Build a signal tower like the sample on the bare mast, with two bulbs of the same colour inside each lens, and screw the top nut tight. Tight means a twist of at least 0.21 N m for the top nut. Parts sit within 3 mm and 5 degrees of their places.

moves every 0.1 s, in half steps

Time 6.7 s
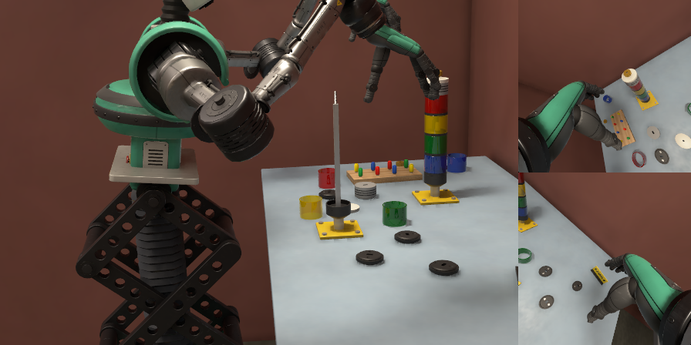C516 R563556571499600500599501512096t515488623i521606624m504606625r487607622l472604602e488555519 L571539701500600500401500487096t515512623i521394624m504394625r487393622l472396602e505555734

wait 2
Li501500500r500511501l500502501
Li502500500m501500500r500542494l502524507
Lm502500500r502564467l506554496
Li502500500r503552448l507562468
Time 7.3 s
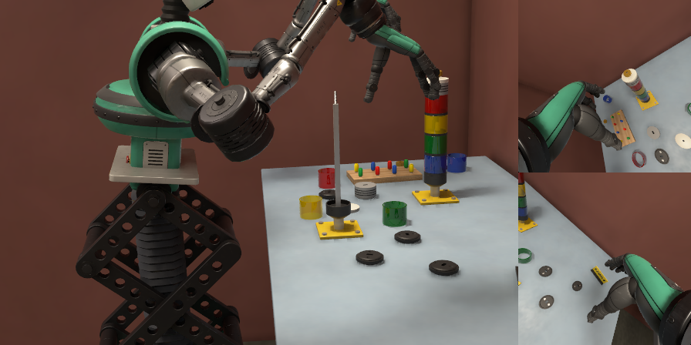C516 R563556571499600500599501512096t515488623i521606624m504606625r487607622l472604602e488555519 L571539701500600500401500487096t515512623i523395624m505394625r488435615l474421609e505555734

Lr502525453l504539454
Lr501504475l501512464
Ll500500483
Li500502501r500500497l501500495
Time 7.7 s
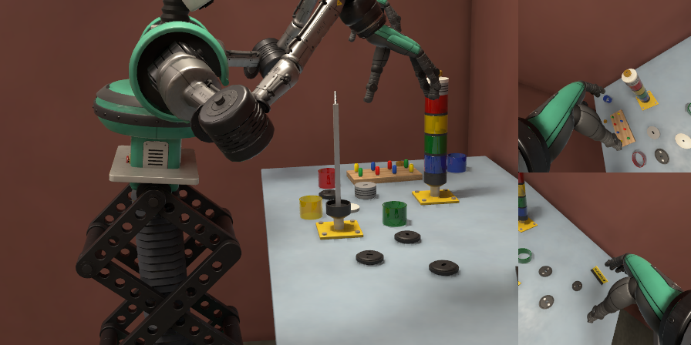C516 R563556571499600500599501512096t515488623i521606624m504606625r487607622l472604602e488555519 L571539701500600500401500487096t515512623i524395624m506394625r490460568l478461563e505555734

R495494493 Lt500494501i500509501m500506500l501500497
R489488486 Lt500489501i500514501m500512500
R474474469 Lt500488501i500512500m500512500
R461462453e457482480 Lt500487500i500510499m500512500
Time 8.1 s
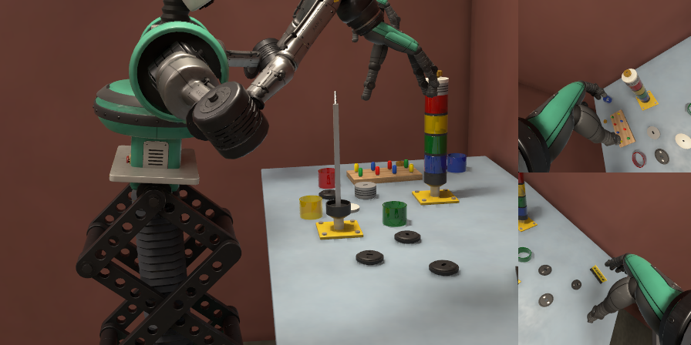C516 R560554568499600500599501512096t515488623i521606624m504606625r487607622l472604602e484553517 L571539701500600500401500487081t515502624i524408626m506404625r490460566l479461560e505555734

R453450441e469508490 Lt500487500i500511500m500512500
R451450437e489528501 Lt500487500i500512500m500512500
R454454442e493522502 L500498500t500487500i500511500m500512500
R461464453e491508498 Lt500496500i500505500m500506500
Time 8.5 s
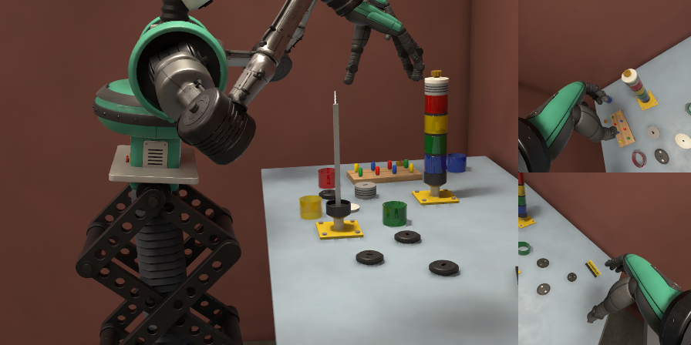C516 R551544556500600501599500512096t515488623i521606624m504606625r487607622l472604602e480556516 L571539701500600500401500487052t515487624i524421625m506418625r490460566l479461560e505555734

R472472465e488494496 Lt500497500i500503500m500505500
R482480478e489490494 Lt500497500m500504500
R490488487e493490497
Lt500496500i500503500l500500499
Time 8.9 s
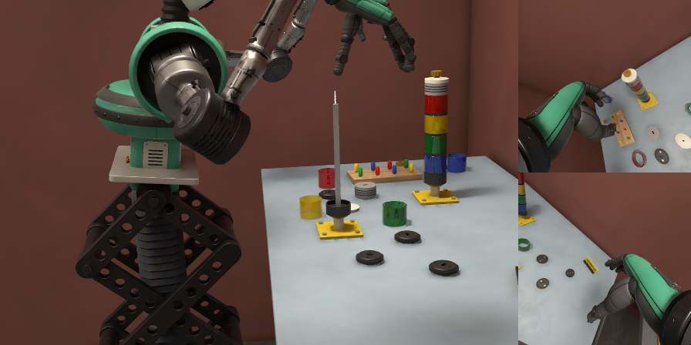C516 R546540551500600501599500513096t515488623i521606624m504606625r487607622l472604602e478555516 L571539701500600500401500487044t515483624i524424625m506424625r490460566l479461560e505555734

Lt501490499i499506500m500505499r500500498l500500497
Lt500499500i500501500m501500500r500499500l500500499
Lt500502500i500498500
L500500500r500500501l500500501
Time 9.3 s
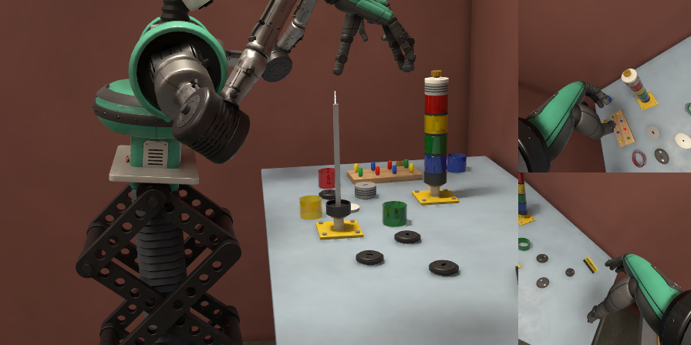C516 R546540551499600500599501513096t515488623i521606624m504606625r487607622l472604602e478555516 L571539701500600500401500487038t515479624i523426625m507426625r490460566l478461559e505555734

L506510502502506501500m500499500
L517534504502516507500
L534566509501530511500e488518511
L549602516501542514500e481526521
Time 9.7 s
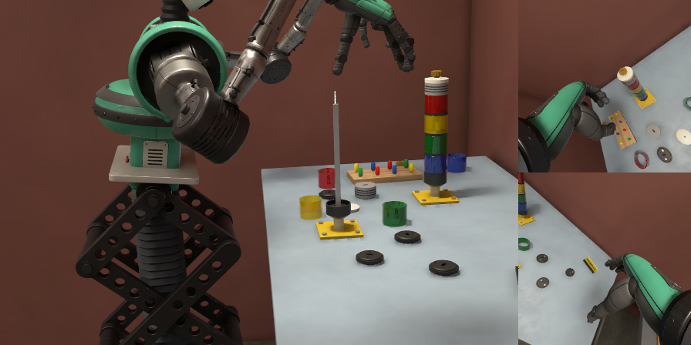C516 R546540551499600500599501513096t515488623i521606624m504606625r487607622l472604602e478555516 L574545702496600501400496498042t515482624i524425625m507425625r490460566l478461559e504557735

L557634525499550514500e473534524
L556660535496554512500e470538525
L551676549492554504500e462542528
L539686563490546497500e458544530
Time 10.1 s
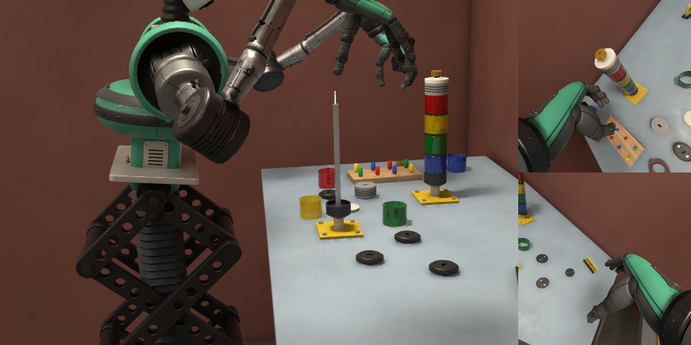C516 R547540551499600500599501513096t515488623i521606624m504606625r487607622l472604602e478555516 L585575708488599503407488534042t515482624i524425625m507425625r490460566l478461559e498564739

L529682575489536491500e456540529
L517670583492526488500e457534524
L506648585497516485500e461528523
L498616578500508484500e466522519
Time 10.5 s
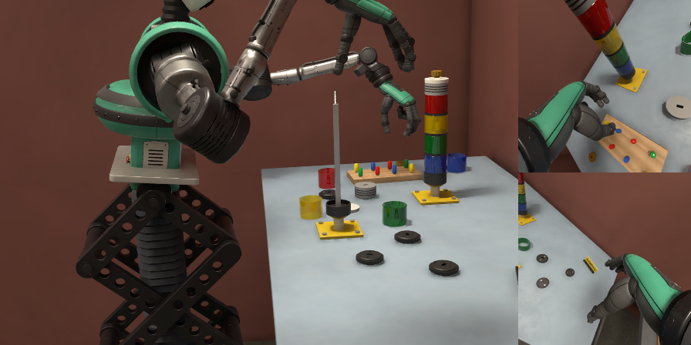C516 R547540551499600500599501513096t515488623i521606624m504606625r487607622l472604602e478555516 L590610724494600499415496552042t515482624i524425625m507425625r490460566l478461559e491570744

L495580560502504488500e476514514
L495544535
L498516512
hold
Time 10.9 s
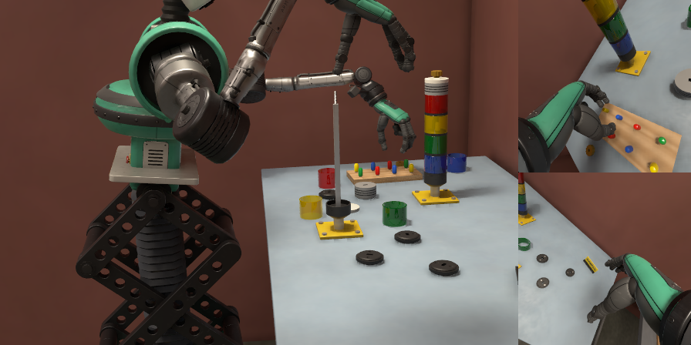C516 R546540551499600500599501513096t515488623i521606624m504606625r487607622l472604602e478555516 L590621732499600500416500554042t515482624i524425625m507425625r490460566l478461559e487572746

hold
hold
L500522500
L500540500
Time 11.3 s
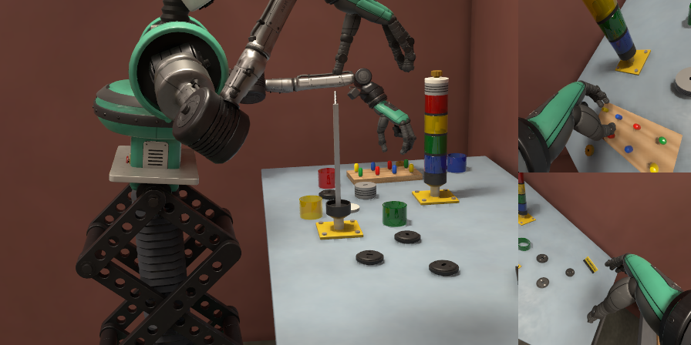C516 R546540551499600500599501513096t515488623i521606624m504606625r487607622l472604602e478555516 L590623732499600500416500554042t515482624i524425625m507425625r490460566l478461559e488573745

L498534499
hold
L500500500501500498500
hold
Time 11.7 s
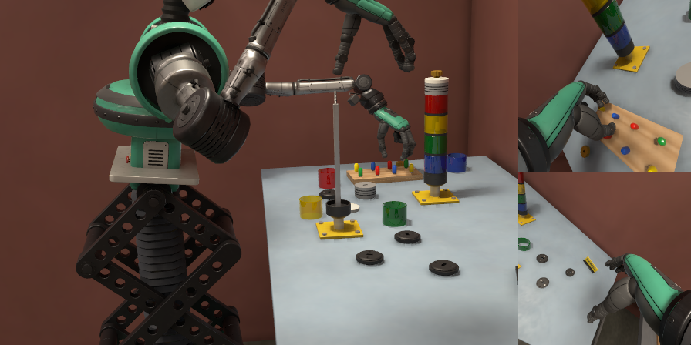C516 R546540551499600500599501513096t515488623i521606624m504606625r487607622l472604602e478555516 L590626732500600500416500554042t515482624i524425625m507425625r490460566l478461559e488574744

hold
hold
L499512502t500495500i500505500m500505500
L499526502
L499534502t500495500i500505500m500505500
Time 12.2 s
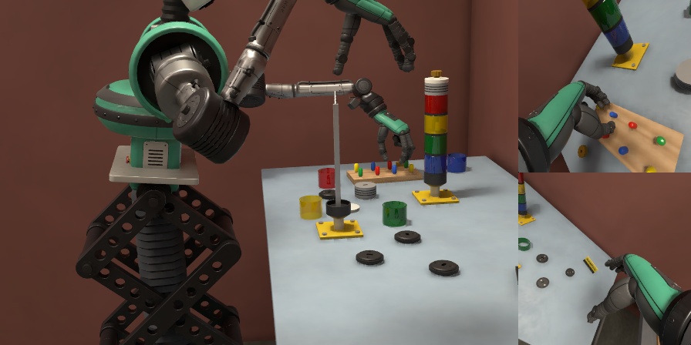C516 R546540551499600500599501513096t515488623i521606624m504606625r487607622l472604602e478555516 L590630732500600500416500554034t515478624i524429625m507429625r490460566l478461559e487575744

L502532501t500496500i500505500m500505500
L500526500t500496500i500505500m500505500
L500520500t500496500i500505500m500505500
L500510500t500496500i500505500m500505500
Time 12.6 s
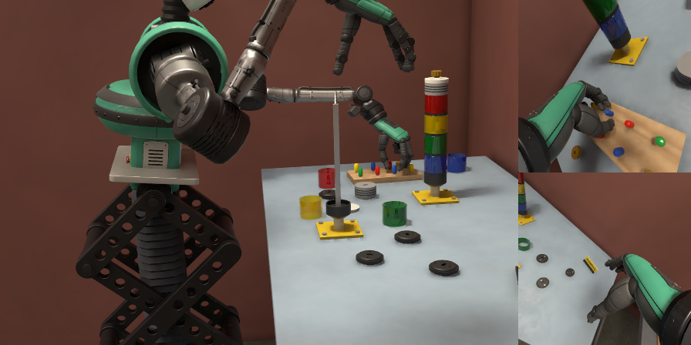C516 R546540551499600500599501513096t515488623i521606624m504606625r487607622l472604602e478555516 L590635732500600500416500554024t515474624i524435625m506435625r490460566l478461559e488577742

Lt500496500i500505500m500505500
Lt500496500i500505500m500505500
Lt500496500i500505500m500505500
Lt499496500i500505500m500505500
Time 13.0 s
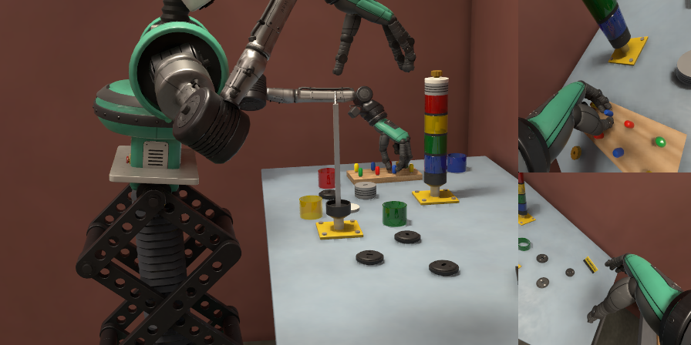C516 R546540551499600500599501513096t515488623i521606624m504606625r487607622l472604602e478555516 L590635732500600500416500554013t516469624i524441626m506441625r490460566l478461559e488577742

Lt499496500i500505500m500505500
Lt500495500i500506500m500505500
Lt500495500i500506500m500505500
Lt500499499i500502499m500501499
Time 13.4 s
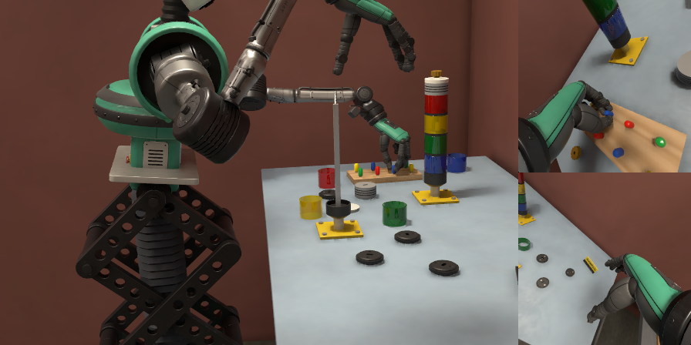C516 R546540551499600500599501513096t515488623i521606624m504606625r487607622l472604602e478555516 L590635732500600500416500554006t515467625i524445627m507446626r490460566l478461559e488577742

Lt501494498i499503498m500502498r500500499
Lt501490497i498504498m499503498r500500497l501500497
L500494500
L498484499r500500497
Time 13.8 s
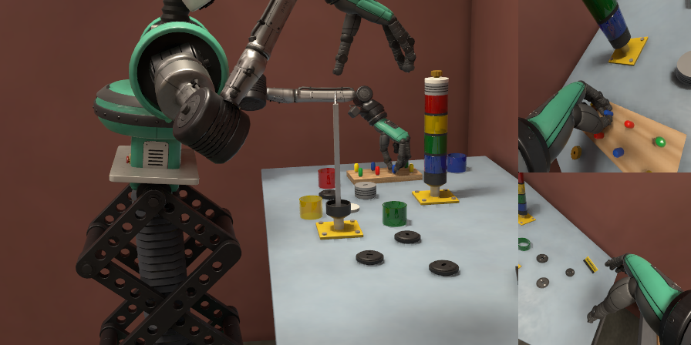C516 R546540551499600500599501513096t515488623i521606624m504606625r487607622l472604602e478555516 L590634732500600500416500554005t515465624i524444626m506446625r490460563l479461557e488577742

L499456494i499506498r500500497l501499498
L497420487l501499498
L497396472498502499500r500500497l501499498
L493396451r500500497l500500498e498468522
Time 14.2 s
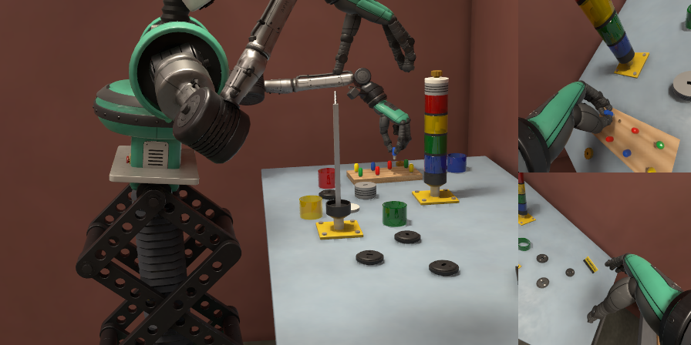C516 R546540551499600500599501513096t515488623i521606624m504606625r487607622l472604602e478555516 L589618728501600500416501555004t515465624i524444626m506446625r490460560l479460554e487574746

L492402434500504500500
R500500500 L490406430500506500500r500499497l500500498
L490406430499506502500
L490406430499506502500
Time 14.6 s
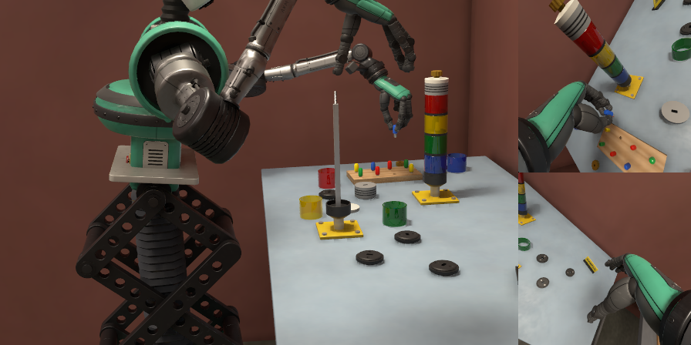C516 R546540551499600500599501513096t515488623i521606624m504606625r487607622l472604602e478555516 L587599714500600500418500557004t515465624i524444626m506446625r490459557l479460552e488568748

L490404430r500499499l500499499
L490406430499504502500
L490406430499506502500
L490406430500506500500i498507498r499499499l500499499
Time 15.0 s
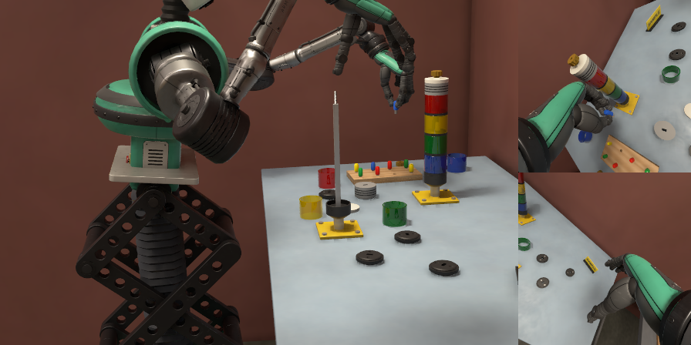C516 R546540551499600500599501513096t515488623i521606624m504606625r487607622l472604602e478555516 L585580700500600500420500560004t515465624i524444626m506446625r490459557l478459551e493563745

L490406430500506500500
L491406431
L491406428499504502500e538454469
L491408428500506500500
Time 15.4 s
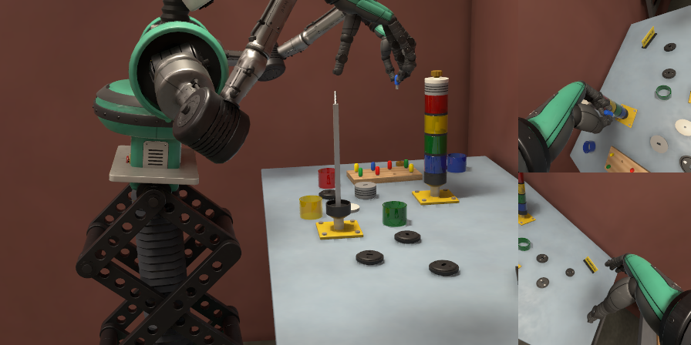C516 R546540551499600500599501513096t515488623i521606624m504606625r487607622l472604602e478555516 L583561686500600500422500562004t514465624i523444626m506446625r490458556l478458551e501555739

L489412424500506500500
L487420417500506500500
L486434406500506500500
L486452396500506500500
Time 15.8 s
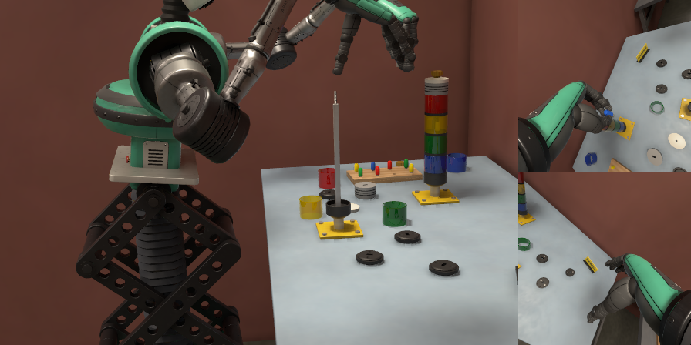C516 R546540551499600500599501513096t515488623i521606624m504606625r487607622l472604602e478555516 L580546668500600500425500566004t514465624i523444626m506446625r490458556l478458551e508546730

L484470389500504500500
L482486385498504499500
L482496385498506499500
L482498385e520482437
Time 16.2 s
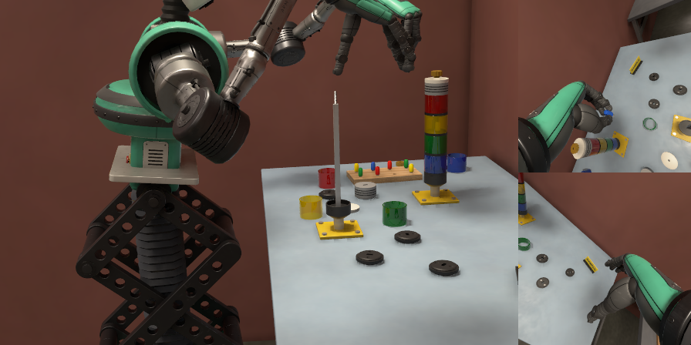C516 R546540551499600500599501513096t515488623i521606624m504606625r487607622l472604602e478555516 L577544645500600500427500569004t514465624i523444626m506446625r490458556l478458551e514543717

L482498385500504500500e517478434
L482500385500504500500
L482512388498506499500
L485530395498506499500
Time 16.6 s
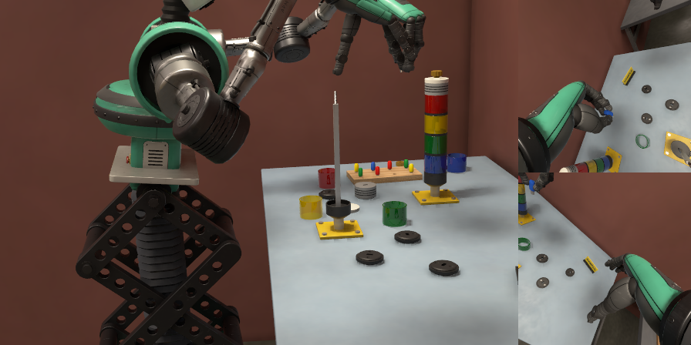C516 R546540551499600500599501513096t515488623i521606624m504606625r487607622l472604602e478555515 L573545622500600500429500571004t514465624i523444626m506446625r490458556l478458551e517539703

L487560420498506499500
L491590454500506500500
L497610482500506500500
L500616497497506500500
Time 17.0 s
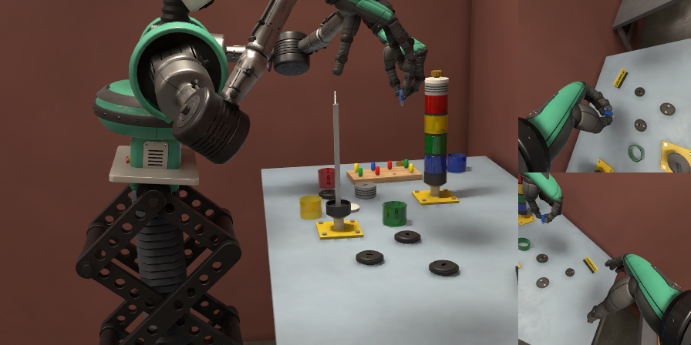C516 R546540551499600500599501513096t515488623i521606624m504606625r487607622l472604602e478555515 L572564613500600501433499574004t514465624i523444626m506446625r490458556l478458551e517547698

L500616503e490562525
L499616502500504500500t500493498i499507497m501502500r500499500e488556521
L498614499500506500500e487554516
L499618502500506500500e486558511
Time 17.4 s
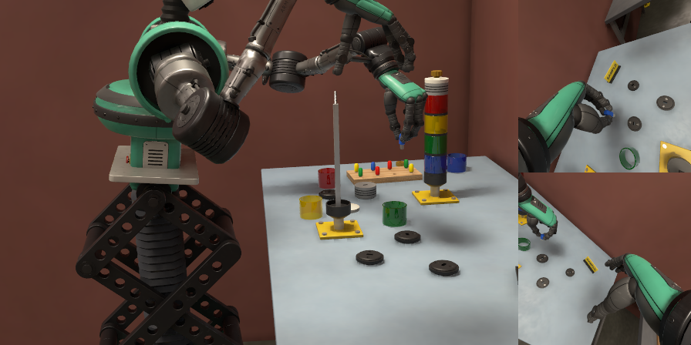C516 R546540551499600500599501513096t515488623i521606624m504606625r487607622l472604602e478555516 L572587613500600500435500576004t514465624i524445626m507446626r490457556l478458551e515560702

L500616503500504500500e482554509
L499616502500504500500
L497616500498506499500
L500616500
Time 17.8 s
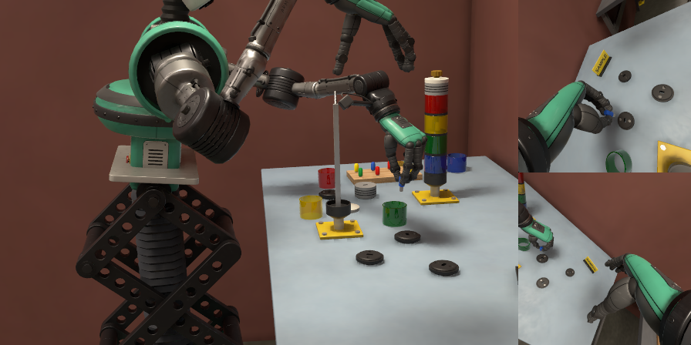C516 R546540551499600500599501513096t515488623i521606624m504606625r487607622l472604602e478555516 L572611613500600500438500579004t514465624i524445626m507446626r490457556l478458551e511571703

L500606500500504500500
L500592500
L499568502
L499546502
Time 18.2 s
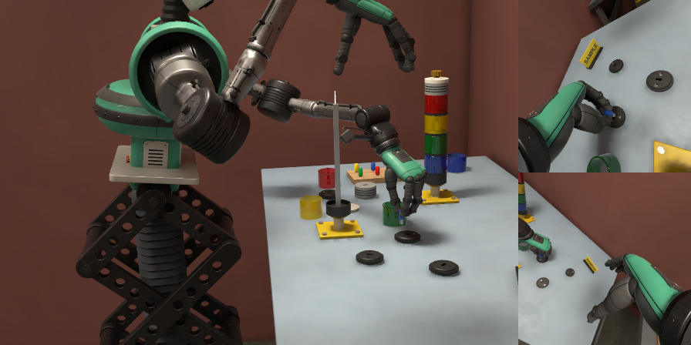C516 R547540551499600500599501513096t515488623i521606624m504606625r487607622l472604602e478555516 L572628613499600500439500579004t514465624i524445626m507446626r490457556l478458551e508578701

L500524500t502492498m499503498
hold
L498500499
hold
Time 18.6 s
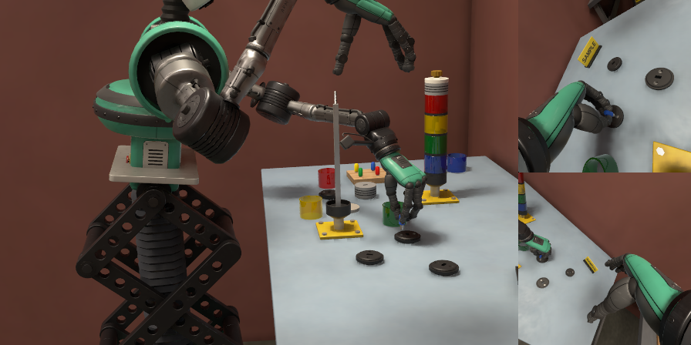C516 R546540551499600500599501513096t515488623i521606624m504606625r487607622l472604602e478555516 L572631613500600500439500579004t514465624i524445626m506446625r490457556l478458551e507579700

hold
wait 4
L497504500501500498500
L494508501
L493510499
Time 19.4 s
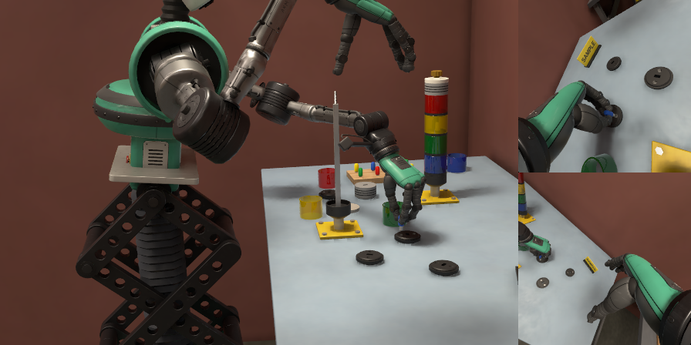C516 R546540551499600500599501513096t515488623i521606624m504606625r487607622l472604602e478555516 L572631613500600501439500579004t514465624i524445626m506446625r490457556l478458551e507580700

L496506499
L497506500
L500504500
L502504501
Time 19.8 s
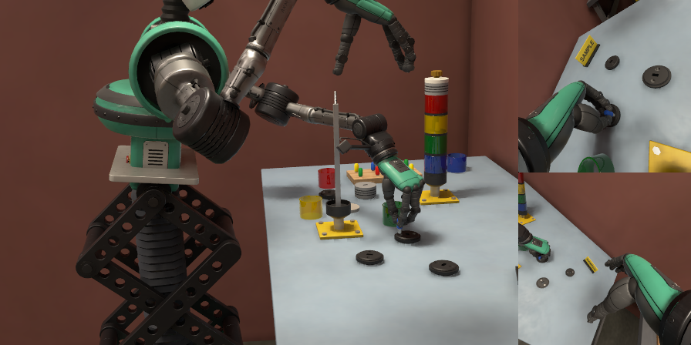C516 R546540551499600500599501513096t515488623i521606624m504606625r487607622l472604602e478555516 L571633613500600501439500579004t514465624i524445626m506446625r490457556l478458551e506580700

L503502500e504494501
hold
L502502501
L500504500
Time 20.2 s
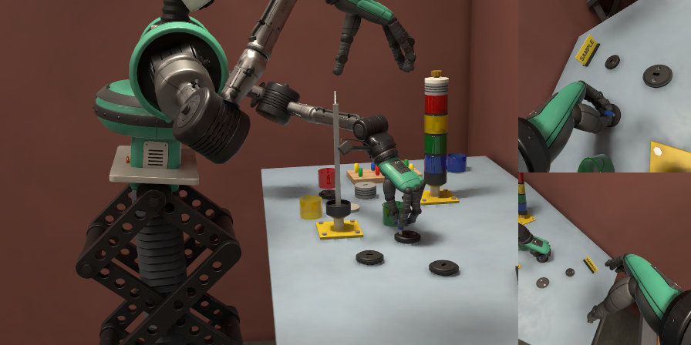C516 R547540551499600500599501513096t515488623i521606624m504606625r487607622l472604602e478555515 L572633613500600501439500579004t514465624i524445626m506446625r490457556l478458551e507580700

L500506500
hold
hold
hold
Lt503492497m500501499
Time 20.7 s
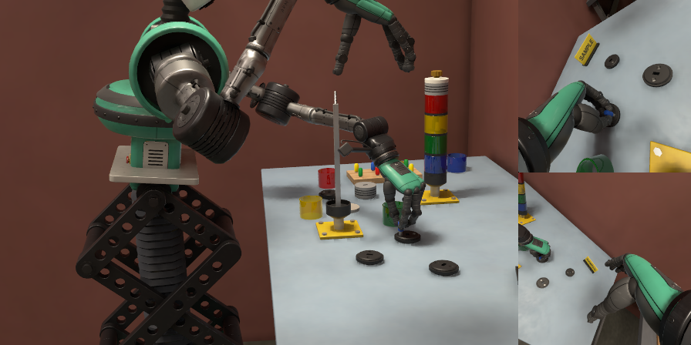C516 R546540551499600500599501513096t515488623i521606624m504606625r487607622l472604602e478555515 L572634613500600501439500579004t514465624i524445626m506446625r490457556l478458551e507580700

hold
hold
L500506500
L500510500
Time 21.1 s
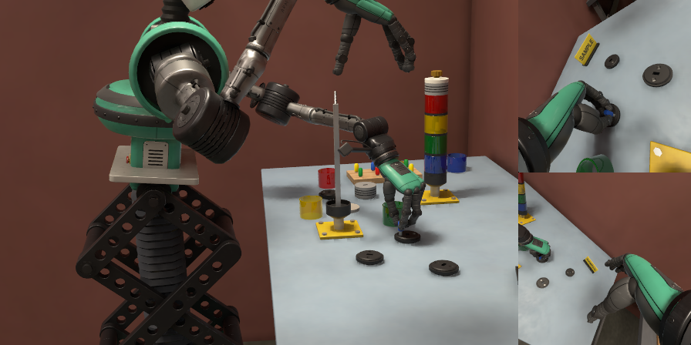C516 R546540551499600500599501513096t515488623i521606624m504606625r487607622l472604602e478555515 L572634613500600501439500579004t515465624i524445626m506446625r490457556l478458551e507580700

hold
Lt502495499i498505498m500501500l500500501
Lr500500501l501501501
L499500502r500500502l501501502
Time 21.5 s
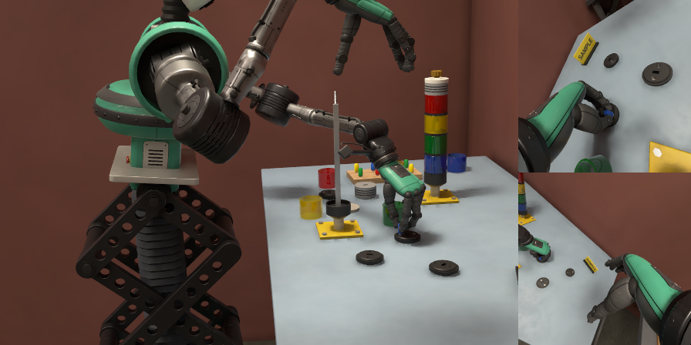C516 R546540551499600500599501513096t515488623i521606624m504606625r487607622l472604602e478555516 L572636613500600501439500579005t515465624i524445626m506446625r490457556l478458551e507580700

hold
Lt501497499i500503499r500501500
L500500500500498500500t499500500i501500500m500499500r500500499l500499499
Lt500501500i500499500
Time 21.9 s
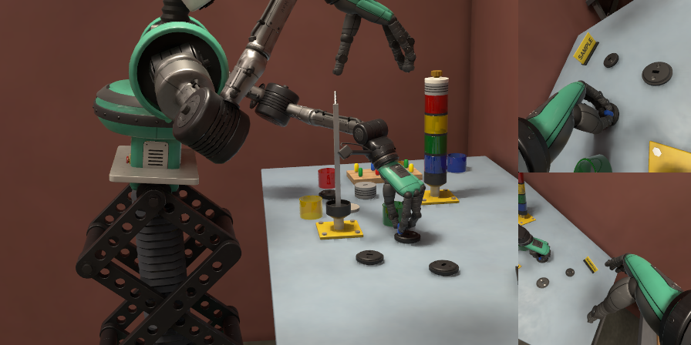C516 R546540551499600500599501513096t515488623i521606624m504606625r487607622l472604602e478555516 L572636613500600501439500579006t515466624i524444626m506446625r490458557l479459552e506581700

L498498499500500500500t500502500i499498500m500498500r500499499
Lt500502500i499498500m500497500
Lt500503500i500497500m500496500
Lt500508500i500490500m500489500r500501502l500502502
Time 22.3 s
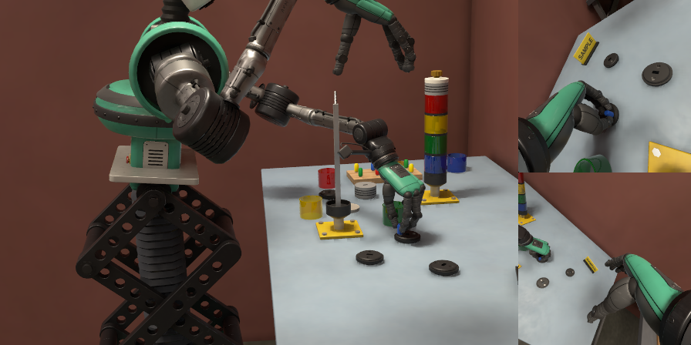C516 R546540551499600500599501513096t515488623i521606624m504606625r487607622l472604602e478555516 L571636613500600501439500579011t515468624i523442626m506443625r490457557l478458551e506581700

Lt500513500i500485500m500484500r500503504l500501503
L500492500t500513500i500485499m500484500r500503504l501502505
L500476500t500507500r500501506l500501503
L502446501i500496500
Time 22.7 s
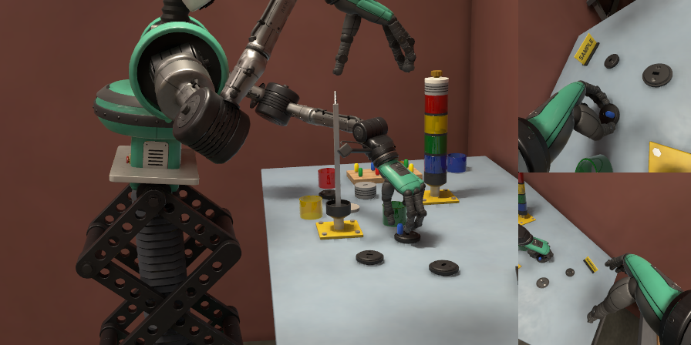C516 R547540551499600500599501513096t515488623i521606624m504606625r487607622l472604602e478555516 L571634613500600501439500579040t515481624i523426625m506426625r490460562l478460556e507580700

L500412500l500500502
L500388500r500500502
L500380500500502500500r500500502
L502380501l500500502e523446506
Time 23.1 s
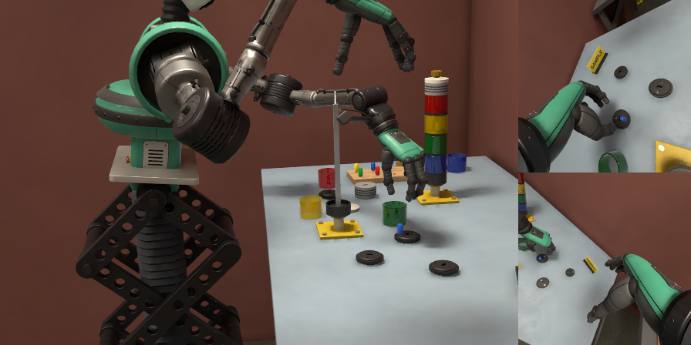C516 R546540551499600500599501513096t515488623i521606624m504606625r487607622l472604602e478555516 L571614613501600500439500579042t515482624i523425626m506424625r490460565l478460558e510573703

L500378500
L501378498
L498380499l501501501
L500380500
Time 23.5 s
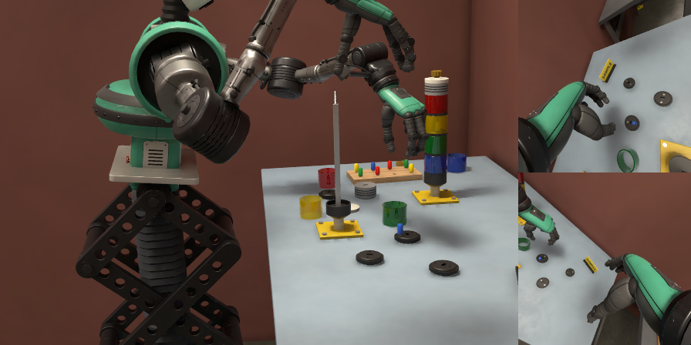C516 R546540551499600500599501513096t515488623i521606624m504606625r487607622l472604602e478555516 L571589613501600500439500579042t515482624i523425626m506424625r490460566l478461559e514562702

L500380500
L503380500
L502380501e511428483
L501380506
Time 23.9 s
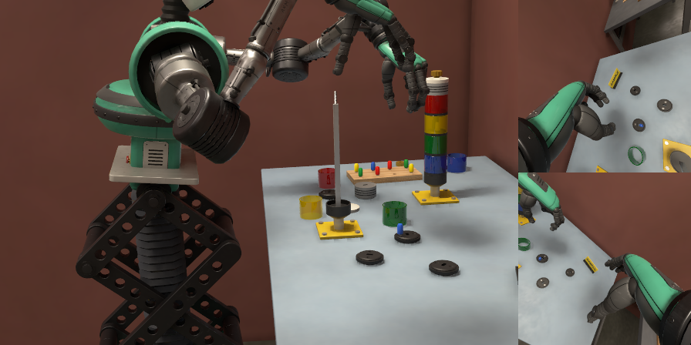C516 R547540551499600500599501513096t515488623i521606624m504606625r487607622l472604602e478555516 L572565613500600500439500579042t515482624i523425626m506424625r490460566l479461560e517550699

L500382516
L502402542
L502434577
L504466606
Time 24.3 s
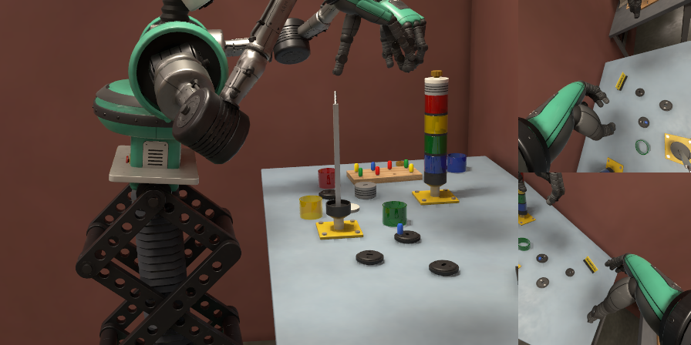C516 R546540551499600500599501513096t515488623i521606624m504606625r487607622l472604602e478555516 L572545621501600500439500579042t515482624i523425626m506424625r490460566l479461560e517540701

L504486619
L504498622
L504500622
L503502621e474514577
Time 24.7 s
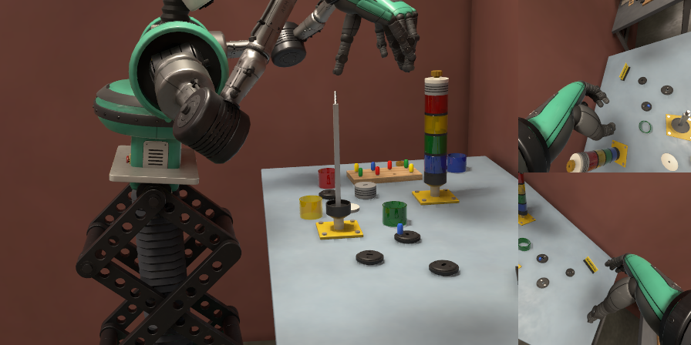C516 R547540551499600500599501513096t515488623i521606624m504606625r487607622l472604602e478555516 L573543645501600500439500579042t515482624i523425626m506424625r490460566l479461560e514544717

L503502621e471510574
L503508621
L504518619
L503532613
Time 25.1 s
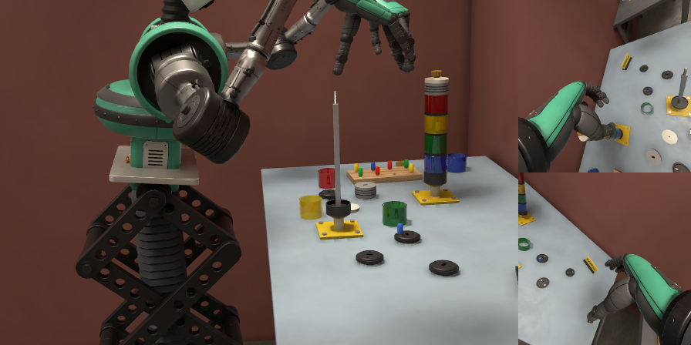C516 R546540551499600500599501513096t515488623i521606624m504606625r487607622l472604602e478555515 L573545670501600500439500580042t515482624i523425626m506424625r490460566l479461560e507547731

L504550606
L503566595
L502578587
L501588581
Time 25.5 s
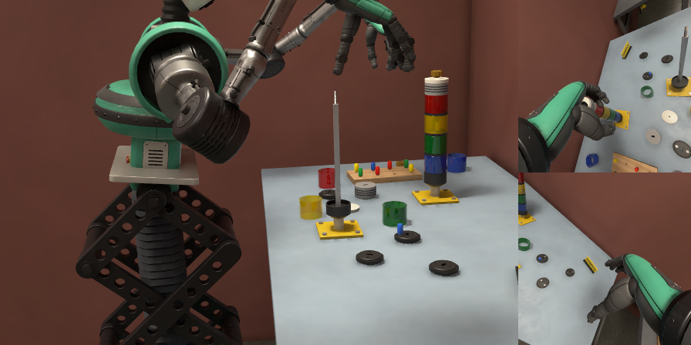C516 R546540551499600500599501513096t515488623i521606624m504606625r487607622l472604602e478555515 L574557690500600500439500580042t515482624i523425626m506424625r490460566l479461560e499555742

L502592577
L502592577
L501592575e455526530
L501592575
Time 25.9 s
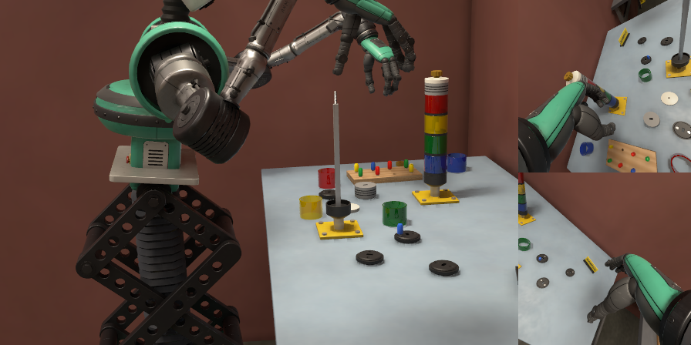C516 R547540551499600500599501513096t515488623i521606624m504606625r487607622l472604602e478555516 L575576705500600500439500580042t515482624i523425626m506424625r490460566l479461560e490562749

L502590577
L502592577
L502592577
L502592577
